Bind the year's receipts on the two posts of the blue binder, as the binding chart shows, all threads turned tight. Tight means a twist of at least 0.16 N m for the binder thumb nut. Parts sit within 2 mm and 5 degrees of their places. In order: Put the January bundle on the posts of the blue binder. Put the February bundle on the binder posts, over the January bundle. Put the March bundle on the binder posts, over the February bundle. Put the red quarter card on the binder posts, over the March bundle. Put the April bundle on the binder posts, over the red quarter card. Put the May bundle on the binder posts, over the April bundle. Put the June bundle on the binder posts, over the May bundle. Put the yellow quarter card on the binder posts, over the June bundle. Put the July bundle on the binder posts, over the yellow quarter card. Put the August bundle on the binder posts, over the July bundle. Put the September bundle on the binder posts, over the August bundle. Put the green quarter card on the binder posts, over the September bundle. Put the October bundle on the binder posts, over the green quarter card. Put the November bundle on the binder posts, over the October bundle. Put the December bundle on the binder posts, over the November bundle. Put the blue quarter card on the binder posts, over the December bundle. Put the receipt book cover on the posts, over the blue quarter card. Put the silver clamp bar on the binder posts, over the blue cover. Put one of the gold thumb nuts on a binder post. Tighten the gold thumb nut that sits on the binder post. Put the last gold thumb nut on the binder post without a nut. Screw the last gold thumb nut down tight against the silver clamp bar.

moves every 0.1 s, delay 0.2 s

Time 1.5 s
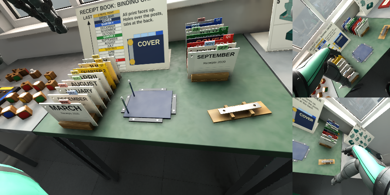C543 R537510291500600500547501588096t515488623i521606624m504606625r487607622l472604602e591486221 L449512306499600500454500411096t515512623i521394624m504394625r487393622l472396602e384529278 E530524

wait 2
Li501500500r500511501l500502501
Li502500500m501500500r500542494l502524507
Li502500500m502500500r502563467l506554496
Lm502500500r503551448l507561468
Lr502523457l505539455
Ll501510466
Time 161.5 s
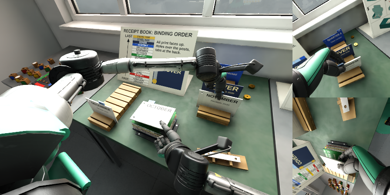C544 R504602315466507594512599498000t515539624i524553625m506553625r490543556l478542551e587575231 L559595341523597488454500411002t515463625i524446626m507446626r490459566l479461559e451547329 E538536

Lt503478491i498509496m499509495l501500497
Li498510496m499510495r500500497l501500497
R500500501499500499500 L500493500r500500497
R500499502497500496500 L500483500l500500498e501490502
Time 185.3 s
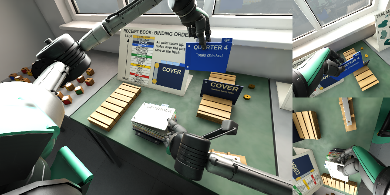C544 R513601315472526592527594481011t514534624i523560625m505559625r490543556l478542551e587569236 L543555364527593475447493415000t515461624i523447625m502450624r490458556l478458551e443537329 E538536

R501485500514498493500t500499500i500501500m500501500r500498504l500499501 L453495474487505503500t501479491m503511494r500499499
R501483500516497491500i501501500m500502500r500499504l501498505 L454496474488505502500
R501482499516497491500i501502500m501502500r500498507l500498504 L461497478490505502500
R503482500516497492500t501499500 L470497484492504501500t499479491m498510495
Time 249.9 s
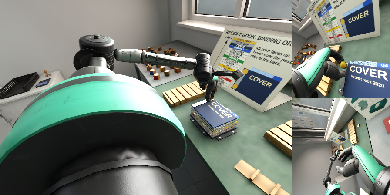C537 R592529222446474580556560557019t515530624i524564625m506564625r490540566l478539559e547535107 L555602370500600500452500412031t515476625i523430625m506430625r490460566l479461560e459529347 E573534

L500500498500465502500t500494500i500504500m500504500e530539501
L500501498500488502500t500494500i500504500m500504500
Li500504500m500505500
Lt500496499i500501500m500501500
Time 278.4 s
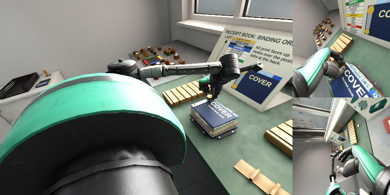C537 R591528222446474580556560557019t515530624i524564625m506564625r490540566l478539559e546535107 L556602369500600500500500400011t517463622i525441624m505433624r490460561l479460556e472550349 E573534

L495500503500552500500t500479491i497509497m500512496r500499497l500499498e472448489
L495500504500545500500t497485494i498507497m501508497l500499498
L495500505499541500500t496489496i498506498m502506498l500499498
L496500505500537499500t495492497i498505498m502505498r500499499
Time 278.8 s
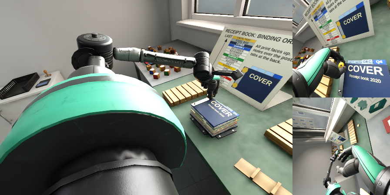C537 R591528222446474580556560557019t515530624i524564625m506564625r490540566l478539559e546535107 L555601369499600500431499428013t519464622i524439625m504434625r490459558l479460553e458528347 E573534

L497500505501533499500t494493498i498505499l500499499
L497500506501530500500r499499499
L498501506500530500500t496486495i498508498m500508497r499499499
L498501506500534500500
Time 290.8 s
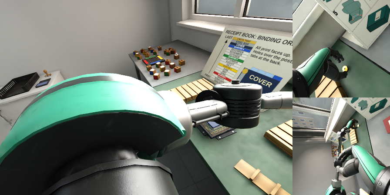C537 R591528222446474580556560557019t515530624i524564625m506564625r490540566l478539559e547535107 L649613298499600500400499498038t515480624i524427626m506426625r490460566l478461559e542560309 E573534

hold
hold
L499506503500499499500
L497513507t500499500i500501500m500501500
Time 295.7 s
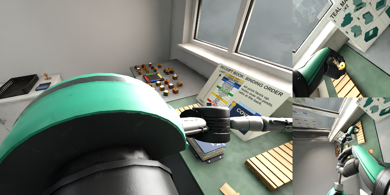C535 R605529226446474580557559557019t515530624i524564625m506564625r490540566l478539559e558542113 L648615300501600500400501497018t515469624i524437626m506437625r490457556l478458551e541572314 E573534

R501481500e499483501 L500480500t501491498i499507498m500503499e499479493
R501481500e499483501 L499481500e499479493
R500479500500500501500e500483502 L499479500t501492498i499506498e499479492
R500479500e499484502 L500480499t501493498m500502499e500478491
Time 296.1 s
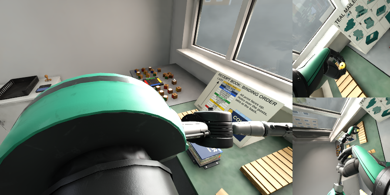C535 R607530227446475580557559557019t515530624i524564625m506564625r490540566l478539559e561544114 L651616301501600500400501497018t515470624i524437626m506437625r490457556l478458551e543572312 E573534

R500484500e499484501 L500484499t501494498i499505498e500479491
R500490500e499491501 L500490500m500501500e500486492
R501495500e500500501 Lt501492498m500502500r500500501e500496495
Re501503501 L500500500500500501500t502489497i498507498m500503499
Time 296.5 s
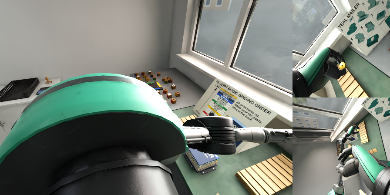C535 R610532228446474580556560557019t515530624i524564625m506564625r490540566l478539559e563547115 L653618301501600500400501497019t515470624i524437625m506437625r490457556l478458551e545573309 E573534

Lt502491498i498506499r500499500
hold
Lt501491498
Lt500492498m500502499r500500499
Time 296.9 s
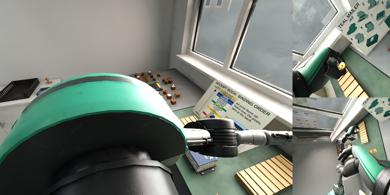C535 R610533228446474580556560557019t515530624i524564625m506564625r490540566l478539559e563548116 L653619301500600500400500497018t516470624i524437626m506437625r490457557l478458551e545572307 E573534

R499499500 L499498500t500493498i499506498 B499504500
Lm500501499 B495512500
Lt501494498 B491523500
Lt501493498 B487532500
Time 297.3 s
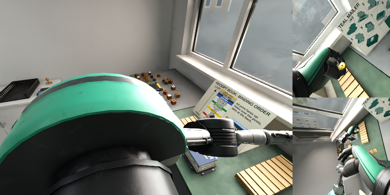C534 R610533228446474580556560557019t515530624i524564625m506564625r490540566l478539559e563548116 L653619301500600500400500497018t515470624i523437626m506437625r490457556l478458551e545572308 E573534

Lt501491498m500502499 B485539500
Lt501489497i499507498m500504499 B483543501
Lt501488497 B483543501
B484540500
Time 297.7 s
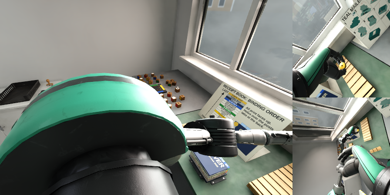C535 R610533228446474580556560557019t515530624i524564625m506564625r490540566l478539559e564548114 L653619301500600500400500497018t515470624i524437626m506437624r490457556l478458551e547572305 E573534

Lt501489497 B487534500
Lt501490498m500503499 B490526500
Lt501491498 B494516500
Li499506498
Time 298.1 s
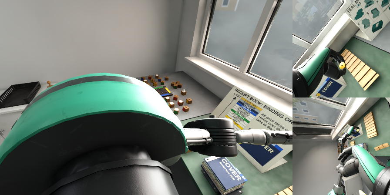C535 R610532228446475580556560557019t515530624i524564625m506564625r490540566l478539559e564548114 L653619301500600500400500497018t515469624i524437626m506437625r490457556l478458551e546572306 E573534

Lt501492498m500502499
Lt501493498
hold
Li499505499
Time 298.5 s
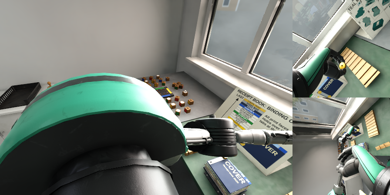C535 R610533228446474580556560557019t515530624i524564625m506564625r490540566l478539559e563548116 L653619301500600500400500497018t515470624i524437625m506437625r490457556l478458551e545572308 E573534

Lt502491498i499506499
Li499506498
hold
Lt501492498
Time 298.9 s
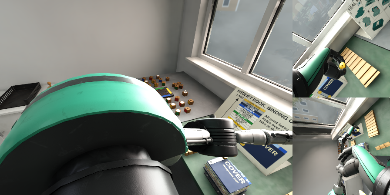C535 R610532228446474580556560557019t515530624i524564625m506564625r490540566l478539559e563548116 L653619301500600500400500497018t515470624i524437626m506437624r490457556l478458551e545572307 E573534

hold
E499501
E486506
E458517
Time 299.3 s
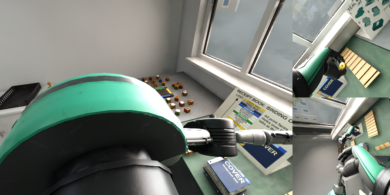C535 R610533228446474580556560557019t515530624i524564625m506564625r490540566l478539559e563548116 L653619301500600500400500497018t515470624i524437625m506437624r490457556l478458551e545572308 E573534

E424530
E395542
E382547
E386546
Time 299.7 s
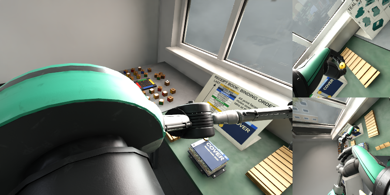C539 R608531249431474568544560567019t515530624i524564625m506564625r490540566l478539559e583546131 L636617330500600500403500478018t515470624i524437625m506437624r490457556l478458551e528571315 E562539

E410536
E444522
hold
hold
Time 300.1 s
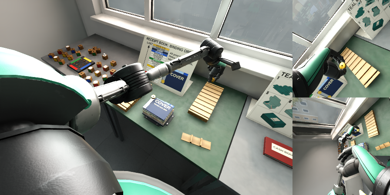C550 R587526296408474531510560580019t515530624i524564625m506564625r490540566l478539559e617542179 L577613381500600500422500437018t515470624i524437625m506437624r490457556l478458551e487566320 E535549

hold
hold
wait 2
L486504497500505500500t500491498
L471509494500510500500
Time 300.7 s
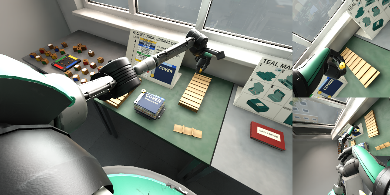C551 R583526301407474525505560580019t515530624i524564625m506564625r490540566l478539559e620541186 L567612385500600500426500432018t515470624i524437625m506437624r490457556l478458551e481566320 E532550

L457514492499514500500t501490497i499507498m500503499
L452516490499517500500t502488496m500504499
L449517490499518500500i498508498
L449516489499518500500t502487497m500505499
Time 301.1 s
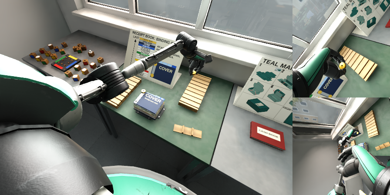C551 R583526301407474525505560580019t515530624i524564625m506564625r490540566l478539559e620541186 L557615383500600501418500442018t515470624i524437625m506436624r490457556l478458551e469572320 E532550

L449516489499518500500t502487496i498509497m500505498
L449516490498518500500
L449516490498518501500t501489497i499508498
L449516490499518501500m500503499
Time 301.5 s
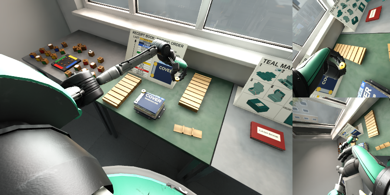C551 R583526301407474525505560580019t515530624i524564625m506564625r490540566l478539559e620541186 L539621379500600501407501462018t515469624i524437626m506437625r490457556l478458551e449577318 E532550

L448517490499518500500
L448516490499518500500t501489497
L448516490499518500500t502490497i498507498
L449516490499518500500t502491498
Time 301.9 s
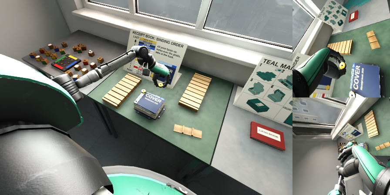C551 R583526301407474525505560580019t515530624i524564625m506564625r490540566l478539559e620541186 L515628374500600501400500491018t515469624i524437626m506437625r490457556l478458551e434577314 E532550

L449517489499518501500t502492498i498506498m500502499
L453517490499517501500t501492498
L468520494499514500500i499506498
L486522497499511500500t501491497
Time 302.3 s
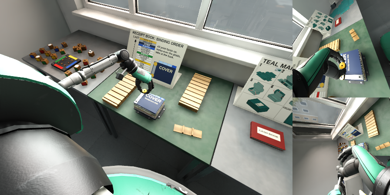C551 R583526301407474525505560580019t515530624i524564625m506564625r490540566l478539559e620541186 L494635370500600501401500517018t515470624i524437626m506437625r490457556l478458551e423575311 E532550

L497515499499507501500t501490497i499507498m500503499
L500507500500503501500
L499502500t501492498
Lt501491498
